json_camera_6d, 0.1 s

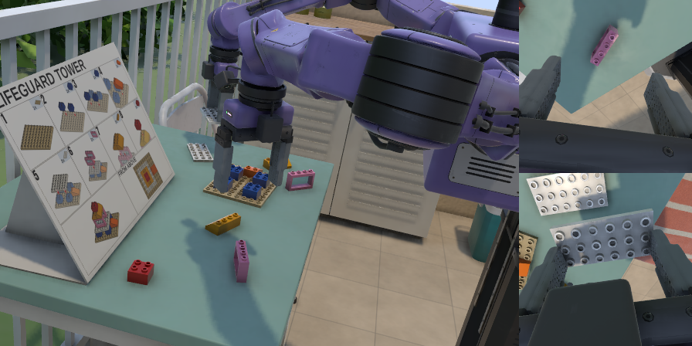R -101 -152 1340, -14 90 40, -31 -43 85, 89. L -16 9 853, -14 90 40, 86 -9 50, 86. Base. Camera 515, 14 -90 -40
{"right": {"position": [-0.101, -0.152, 1.340], "rotation": [-0.939, 0.006, -0.345, -0.314, -0.428, 0.847], "gripper": 0.089}, "left": {"position": [-0.016, 0.009, 0.853], "rotation": [-0.486, -0.417, 0.768, 0.863, -0.090, 0.497], "gripper": 0.086}, "base": [0.000, 0.000, 0.000]}

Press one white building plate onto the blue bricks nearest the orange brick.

{"right": {"position": [-0.083, -0.129, 1.306], "rotation": [-0.857, 0.091, -0.507, -0.495, -0.419, 0.762], "gripper": 0.079}, "left": {"position": [-0.016, 0.009, 0.853], "rotation": [-0.486, -0.417, 0.768, 0.863, -0.090, 0.497], "gripper": 0.086}, "base": [0.000, 0.000, -0.001]}
